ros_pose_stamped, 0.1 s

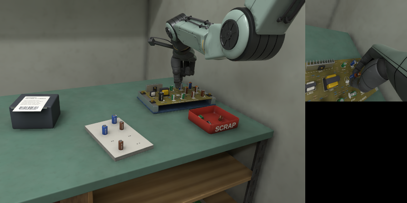R 722 -109 864, 3 -3 -100, 72 -69 5, 3, tips 20 39 149, 22 69 150, 8 53 88, -13 48 78. Camera -141 365 1177, 85 -36 -38, -37 -93 5
pose: {position: {x: 0.7220, y: -0.1094, z: 0.8644}, orientation: {x: 0.919, y: 0.393, z: 0.010, w: 0.021}}
gripper: {position: 0.0029}
thumb: {thumb_x: 0.0195, thumb_y: 0.0391, thumb_z: 0.1486}
index: {index_x: 0.0215, index_y: 0.0695, index_z: 0.1501}
middle: {middle_x: 0.0082, middle_y: 0.0527, middle_z: 0.0881}
ring: {ring_x: -0.0132, ring_y: 0.0484, ring_z: 0.0782}

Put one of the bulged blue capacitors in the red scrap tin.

pose: {position: {x: 0.6961, y: -0.1162, z: 0.8893}, orientation: {x: 0.895, y: 0.444, z: 0.011, w: 0.021}}
gripper: {position: 0.0000}
thumb: {thumb_x: 0.0205, thumb_y: 0.0522, thumb_z: 0.1448}
index: {index_x: 0.0234, index_y: 0.0579, index_z: 0.1461}
middle: {middle_x: 0.0082, middle_y: 0.0527, middle_z: 0.0841}
ring: {ring_x: -0.0132, ring_y: 0.0484, ring_z: 0.0742}
